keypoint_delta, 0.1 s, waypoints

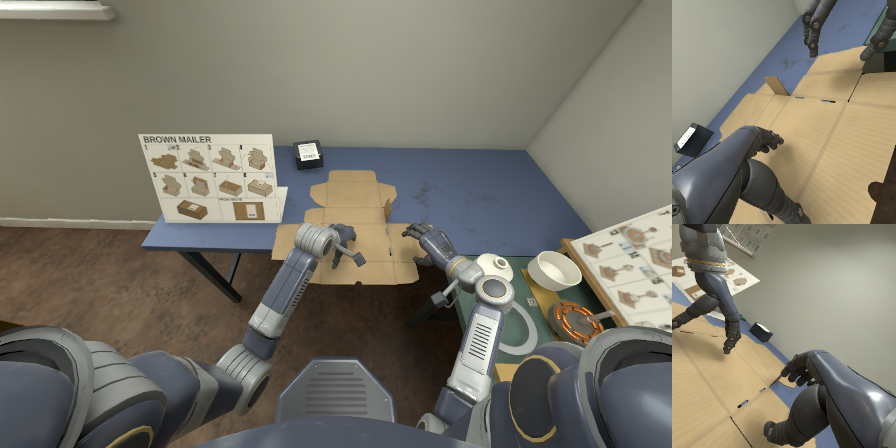R 225 569 350, -25 82 52, -36 -58 73, 66, tips 15 7 124, 21 87 125, 4 87 125, -12 88 122, -27 88 110. L 25 620 365, 1 100 2, -50 2 -86, 96, tips 15 12 123, 21 -106 124, 4 -106 126, -12 -107 122, -28 -103 103. Base. Head 0 53. Camera 1433, 0 80 61, 100 0 0

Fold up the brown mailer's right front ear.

R508510454496493514507493507t500500500i500500500m500500500r500500500l500502499 L500501500499499500499500499t500500501i500500500m499500501r500501500l500498500 B501500500 E501500
